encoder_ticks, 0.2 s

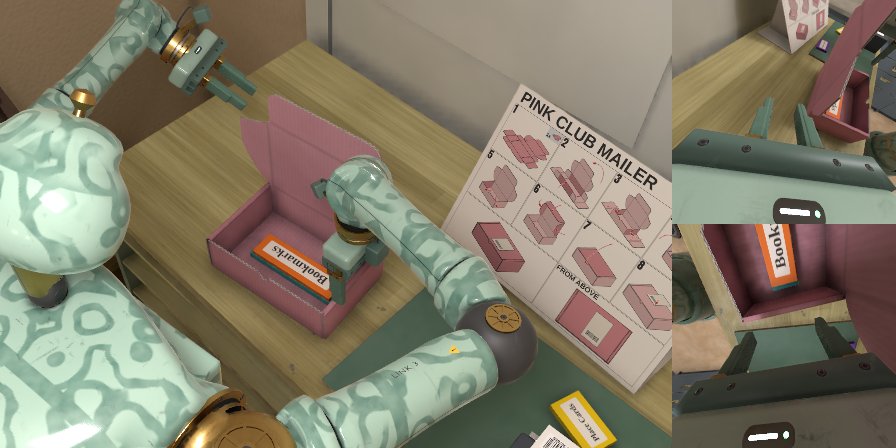R joints 88 25 -91 98 115 -104 16, 457 -78 118, 1 1 -100, 100 0 1, 82. L joints 59 35 -23 54 131 -105 -41, 611 282 181, 23 -83 -51, -96 -27 0, 30. Torso joints 384. Base. Camera -123 -482 1118, 50 38 -78, 61 -79 0
3049,2329,1007,3162,3358,865,2231,82,2716,2447,1786,2657,3539,853,1580,30,384,0,0,2048

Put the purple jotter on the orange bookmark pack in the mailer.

3042,2426,1019,3180,3363,859,2155,82,2717,2446,1785,2655,3538,853,1579,30,384,0,0,2048
